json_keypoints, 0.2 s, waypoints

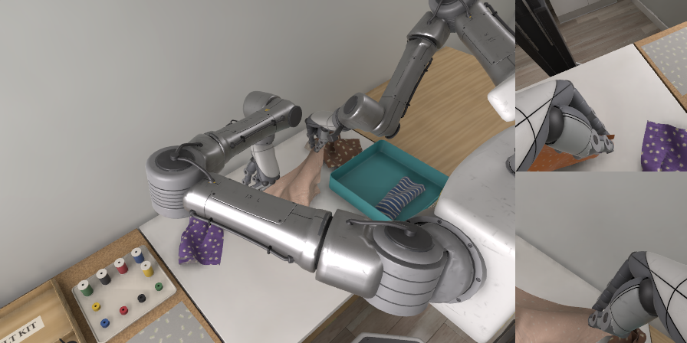R 577 -89 1037, 14 0 -99, 99 0 14, 0, tips 16 39 135, 18 53 135, 7 49 67, -11 46 60. L 575 163 1027, 40 31 -86, 91 0 42, 0, tips 17 -42 136, 19 -55 136, 7 -49 68, -11 -46 60. Base. Camera -22 549 1783, 58 -41 -70, -62 -79 -5
{"right": {"points": [560.2, -88.6, 1155.6, 567.1, -89.1, 1035.4, 586.9, -89.0, 1038.2], "thumb": [16.5, 38.6, 135.2], "index": [18.3, 53.1, 134.9], "middle": [7.0, 48.6, 67.4], "ring": [-10.9, 46.4, 60.2]}, "left": {"points": [527.2, 126.2, 1130.7, 584.0, 163.0, 1031.2, 565.9, 163.0, 1022.8], "thumb": [17.0, -42.2, 135.9], "index": [18.7, -55.0, 135.6], "middle": [6.8, -48.6, 67.6], "ring": [-10.7, -46.3, 60.1]}, "base": [0.0, 0.0, 0.000]}

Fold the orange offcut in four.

{"right": {"points": [573.4, -88.7, 1143.6, 580.4, -89.0, 1023.4, 600.2, -89.0, 1026.3], "thumb": [18.5, 59.4, 128.1], "index": [22.2, 34.1, 126.2], "middle": [7.1, 47.8, 68.0], "ring": [-10.9, 45.6, 60.8]}, "left": {"points": [540.3, 125.5, 1118.7, 597.4, 162.0, 1019.2, 579.3, 162.0, 1010.8], "thumb": [20.0, -66.3, 127.0], "index": [21.5, -34.9, 127.0], "middle": [6.8, -48.0, 67.9], "ring": [-10.6, -45.5, 60.7]}, "base": [0.2, 0.0, 0.000]}
